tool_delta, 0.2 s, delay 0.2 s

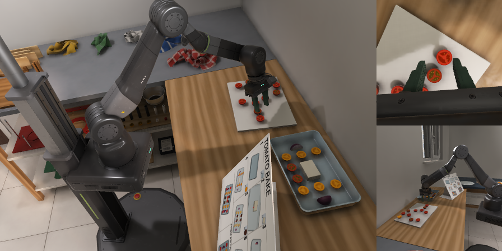R 202 848 918, 15 97 -20, -79 0 -61, 44. Base. Camera 938, -9 71 70, 99 13 0

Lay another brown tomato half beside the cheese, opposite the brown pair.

R459485521500501502500 B500500500
